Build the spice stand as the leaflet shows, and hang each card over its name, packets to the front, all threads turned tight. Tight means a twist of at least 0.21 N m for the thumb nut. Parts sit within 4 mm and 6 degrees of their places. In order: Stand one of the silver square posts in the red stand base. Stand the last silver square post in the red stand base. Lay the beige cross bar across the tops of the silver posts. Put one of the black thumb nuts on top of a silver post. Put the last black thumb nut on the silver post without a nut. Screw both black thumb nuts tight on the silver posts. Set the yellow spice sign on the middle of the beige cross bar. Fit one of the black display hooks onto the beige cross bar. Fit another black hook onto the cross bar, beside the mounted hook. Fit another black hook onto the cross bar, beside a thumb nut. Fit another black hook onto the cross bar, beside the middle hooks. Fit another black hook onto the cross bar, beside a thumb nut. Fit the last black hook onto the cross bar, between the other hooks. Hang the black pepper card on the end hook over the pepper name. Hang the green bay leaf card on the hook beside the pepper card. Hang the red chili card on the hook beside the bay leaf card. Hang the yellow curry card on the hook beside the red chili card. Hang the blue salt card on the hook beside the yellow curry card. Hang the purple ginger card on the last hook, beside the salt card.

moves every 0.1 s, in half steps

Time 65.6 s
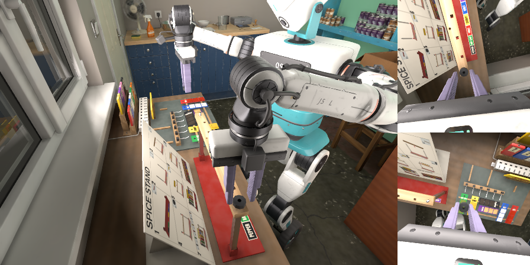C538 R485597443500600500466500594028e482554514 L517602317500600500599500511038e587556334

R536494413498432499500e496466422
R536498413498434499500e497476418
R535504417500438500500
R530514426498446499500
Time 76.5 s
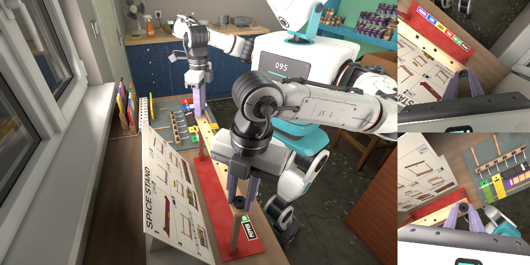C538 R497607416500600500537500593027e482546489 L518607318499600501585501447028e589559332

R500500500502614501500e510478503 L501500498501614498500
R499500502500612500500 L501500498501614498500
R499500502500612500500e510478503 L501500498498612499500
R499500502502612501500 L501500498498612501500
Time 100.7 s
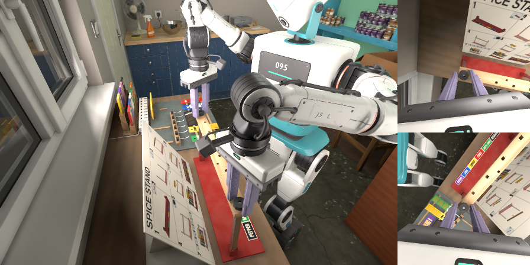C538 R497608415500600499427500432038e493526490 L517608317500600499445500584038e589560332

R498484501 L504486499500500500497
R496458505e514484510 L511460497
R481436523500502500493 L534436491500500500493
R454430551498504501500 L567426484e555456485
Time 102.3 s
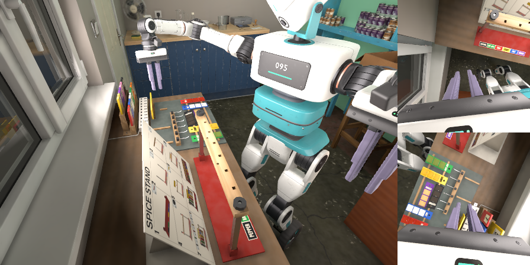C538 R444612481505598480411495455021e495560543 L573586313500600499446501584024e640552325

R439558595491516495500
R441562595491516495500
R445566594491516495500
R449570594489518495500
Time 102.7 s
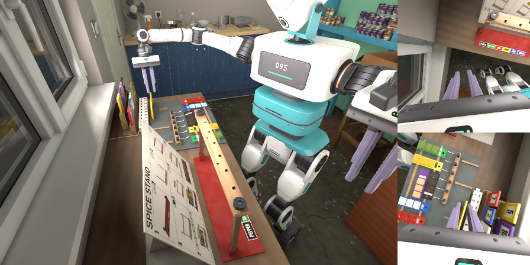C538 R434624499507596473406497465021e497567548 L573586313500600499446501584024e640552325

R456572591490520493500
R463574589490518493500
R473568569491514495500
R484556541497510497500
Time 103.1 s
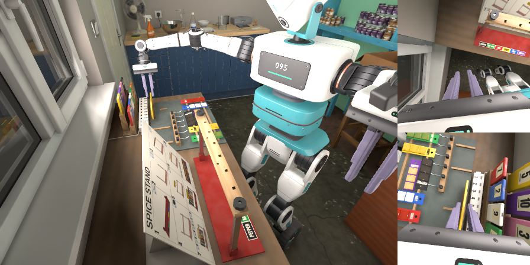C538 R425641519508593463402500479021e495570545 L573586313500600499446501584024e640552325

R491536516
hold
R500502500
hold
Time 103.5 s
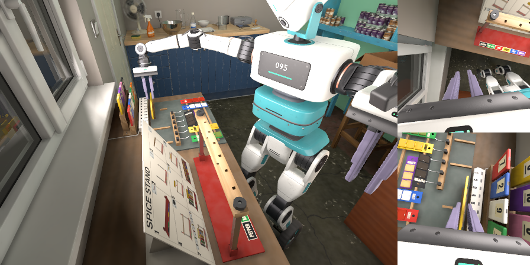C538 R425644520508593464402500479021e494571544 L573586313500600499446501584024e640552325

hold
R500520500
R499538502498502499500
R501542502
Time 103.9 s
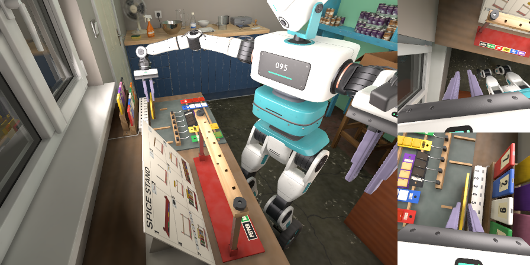C538 R425648520508593463402500480021e494572543 L573586313500600499446501584024e640552325

R501536502
R499522502
hold
R500500500
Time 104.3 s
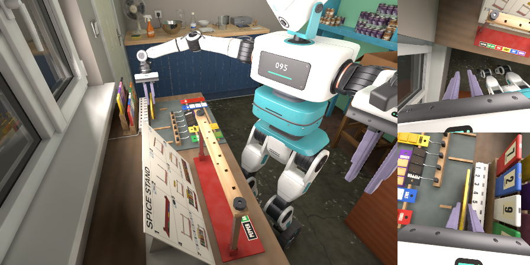C538 R425654520508593463402500480021e493573542 L573586313500600499446501584024e640552325

R502498501500500500479
R500500500
R500500500
hold
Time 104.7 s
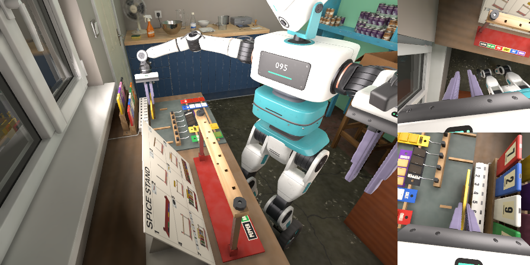C538 R425653520508593463402500480007e493573543 L573586313500600499446501584024e640552325

hold
hold
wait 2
R500472500
R502442492
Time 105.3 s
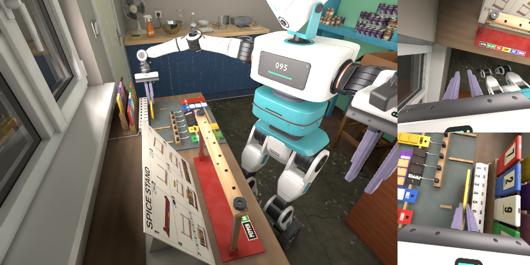C538 R425651520508593463402500480007e493573543 L573586313500600499446501584024e640552325

R516422467
R530414440
R540414420
R546420407
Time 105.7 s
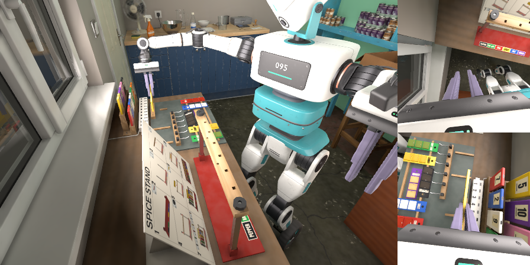C538 R429636511507593463402500481007e499572550 L573586313500600499446501584024e640552325

R550428400
R553436397
R556442394
R558446390
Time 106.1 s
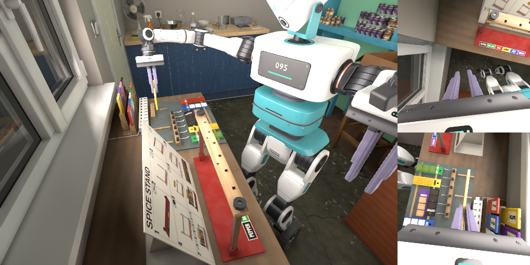C538 R442619487507593464402500481007e500571550 L573586313500600499446501584024e640552325

R558450388
R558452388
R558454388
R558456388
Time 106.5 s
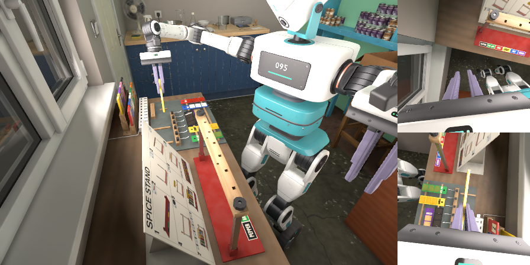C538 R454608463507593463402500480007e495565544 L573586313500600499446501584024e640552325

R560460388e471456450
R558462388e471450442
R558462388e472452433
R561464387e475452424
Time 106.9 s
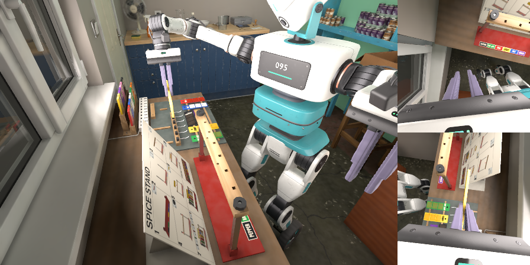C538 R466601441507593464402500480007e488555531 L573586313500600499446501584024e640552325

R561466387
R559468386
R559472384
R559474384e497454399
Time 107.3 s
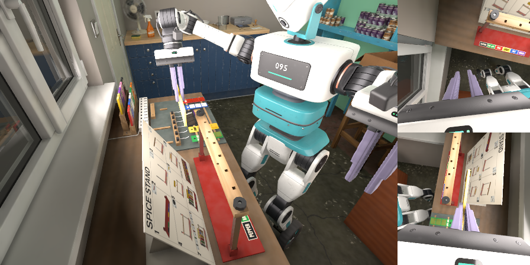C538 R481593413508593464402500480007e484545511 L573586313500600499446501584024e640552325

R561476385e506456395
R561478385498498501500e515460392
R559484384e530456392
R557488383e544452392
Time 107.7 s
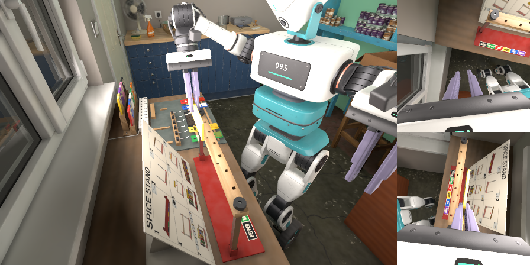C538 R494589387508593464402500479007e488535486 L573586313500600499446501584024e640552325

R556502387e548464395
R550516400e544480407
R529530436e528494441
R510536472e509502476
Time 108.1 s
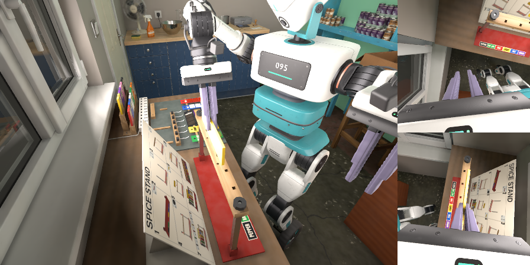C538 R505592367508593464402500479007e497530467 L573586313500600499446501584024e640552325

R500524494e499504496
hold
R498500501
hold
hold
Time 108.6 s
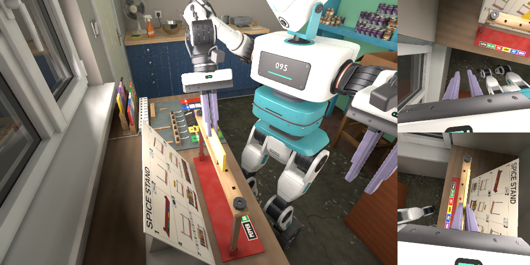C538 R505595366508592463402500479007e497531466 L573586313500600499446501584024e640552325

hold
hold
hold
R498500501
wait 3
R502502501
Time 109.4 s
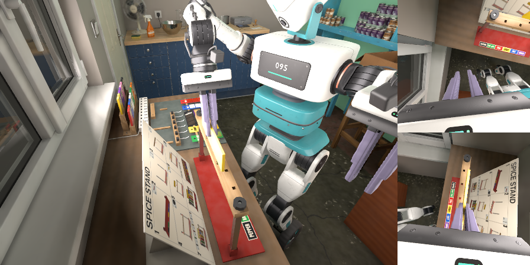C538 R505595366508593463402500479007e497531466 L573586313500600499446501584024e640552325

R504506501
R502510501e504494501
R502514501e504494499
R502518501e502498499
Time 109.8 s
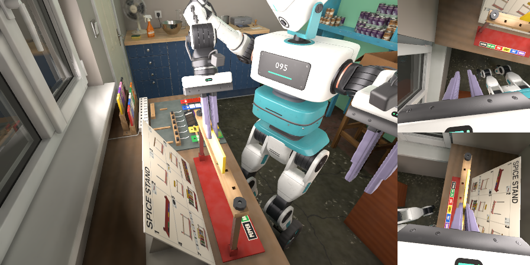C538 R505597366508592463402500479007e497530466 L573586313500600499446501584024e640552325

R500522500e500502500
R500514500
hold
hold
R500502500500500500513
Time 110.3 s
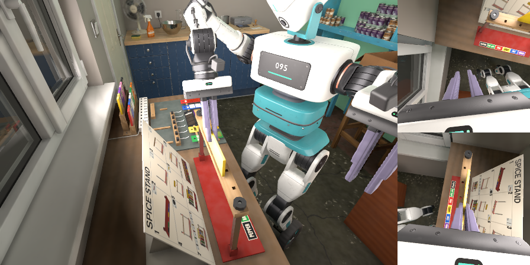C538 R505600366507592463402500479007e497530466 L573586313500600499446501584024e640552325

hold
hold
hold
hold
hold
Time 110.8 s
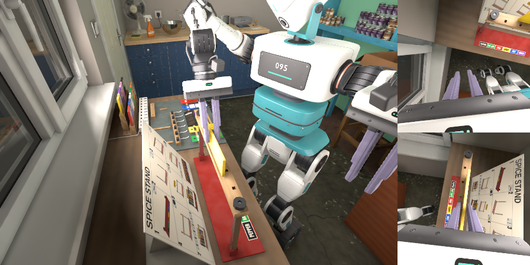C538 R505600366508593463402500479020e497531466 L573586313500600499446501584024e640552325

R500486500
R500460500
R497442518501494504504
R492438548503484511500
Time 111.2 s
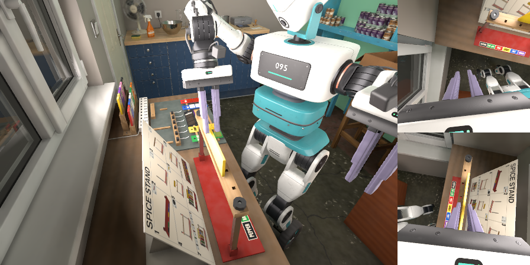C538 R505592369507593463403497476020e498528468 L573586313500600499446501584024e640552325

R482454582504476514500
R473480607506472516500e481486592
R462508620506470516500e478496602
R458524621508470515500e478512604
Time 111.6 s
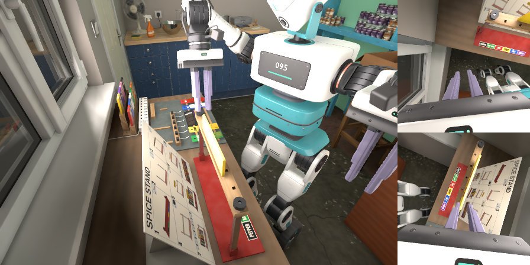C538 R499588389503594467410488459024e494525487 L573586313500600499446500584024e640552325

R457538619508468515500e477526598
R457548617509466517500e480532594
R456554612509466517500e484538589
R456560608512464516500e488544584
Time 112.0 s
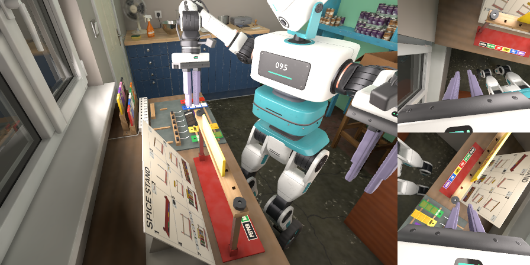C538 R490597414498596472425480437024e490532508 L573586313500600499446500584024e640552325

R457568604514462517500e492550577
R458574600513460519500e497554574
R457578596513458519500e500556569
R458582594516456517500
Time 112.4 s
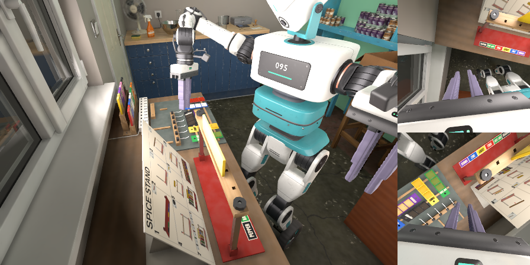C538 R479615439492598480454478414024e489545525 L573586313500600499446501584024e640552325

R459586590516456515500e502572557
R460590586518454516500e505576554
R459592582518452516500e510570545
R460594578520450516500e513562539
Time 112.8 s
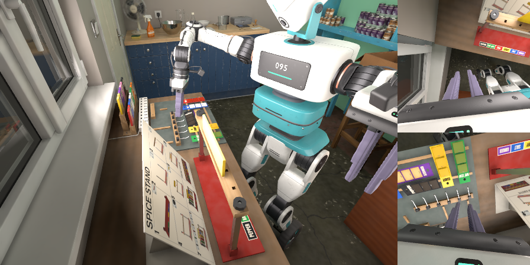C538 R470635457486598489489487401024e491560538 L573586313500600499446501584024e640552325

R463592570519452514500e515550534
R467584561517456513500e514536523
R476568545514468510500e509530517
R488554526508482507500e501524502
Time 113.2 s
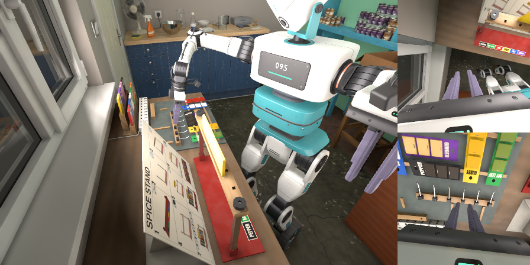C538 R465651468481598495517498401024e494570544 L573586313500600499446501584024e640552325

R495536511503492503500
R497514503
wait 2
R500500500
R500502500
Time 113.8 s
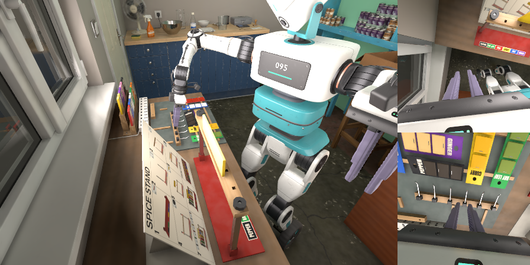C538 R464656470480598495520500402024e494571544 L573586313500600499446501584024e640552325

R499512498
R499524496502502501500
R499526498
R499520498
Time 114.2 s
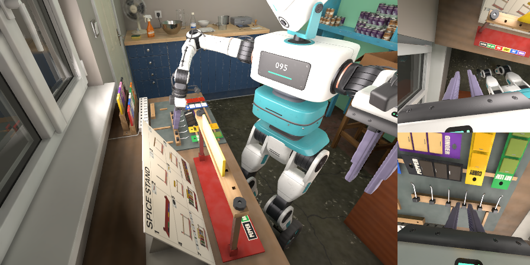C538 R463660469479598497520501402024e492571542 L573586313500600499446501584024e640552325

hold
hold
hold
R500500500498500499476
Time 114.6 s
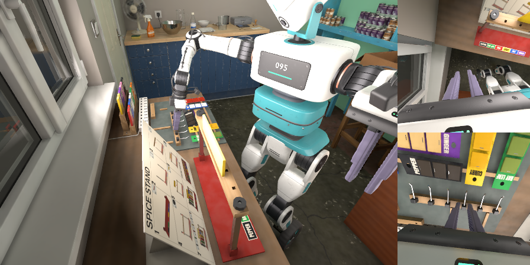C538 R463661469479598496520501402024e492572542 L573586313500600499446501584024e640552325

hold
hold
hold
hold
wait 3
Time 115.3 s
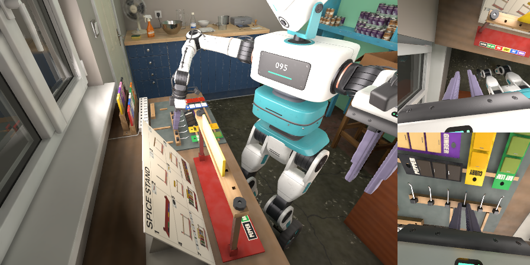C538 R463661469480598496520500402013e492572542 L573586313500600499446501584024e640552325

R501474498
R504446495
R514424479
R526410462
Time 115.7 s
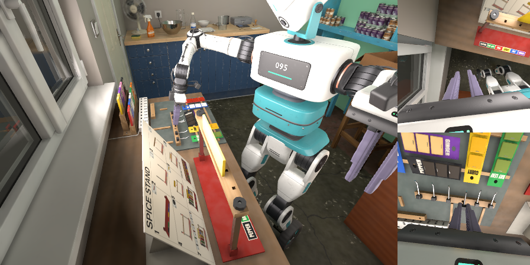C538 R464653468479598495520499402013e493570543 L573586313500600499446501584024e640552325

R534402448e476458460
R539400439e472446446
R543400433
R545404432
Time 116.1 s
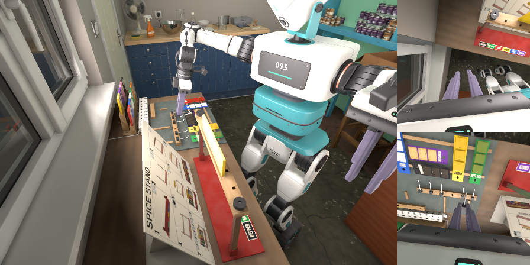C538 R473629454479598496520500402013e488560532 L573586313500600499446501584024e640552325

R547408426
R548412422e488432415
R550418417e496430409
R551422413e503436405
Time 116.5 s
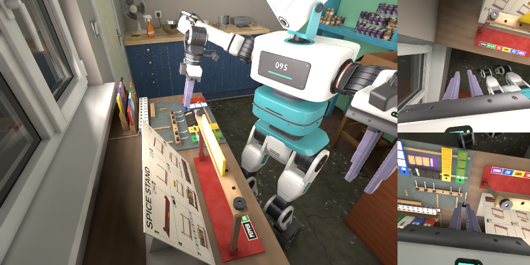C538 R482611440479598496519500402013e485545514 L573586313500600499446501584024e640552325

R552430409e509444400
R553436405e517446399
R556446402
R557452398500498500500
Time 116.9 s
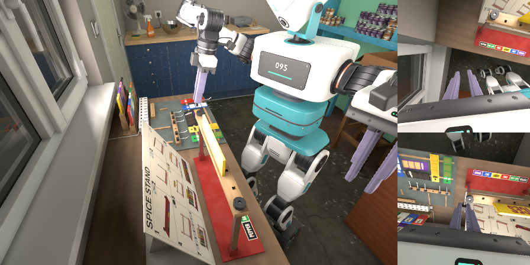C538 R495595417480598496519500402013e488533492 L573586313500600499446501584024e640552325

R555464391
R552474386e546478388
R550486386e553488392
R545498382e556502394
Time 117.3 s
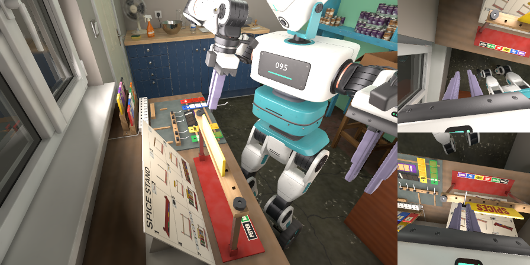C538 R507589393480598497520501402013e498529466 L573586313500600499446501584024e640552325

R538516380e557520392
R527530381498498501500e560530397
R510544390
R494552407
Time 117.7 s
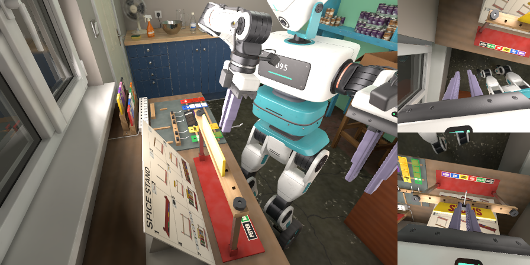C538 R514594368480598497521501402013e512535443 L573586313500600499446501584024e640552325

R480550442
R474538476
R481520494
R492508500
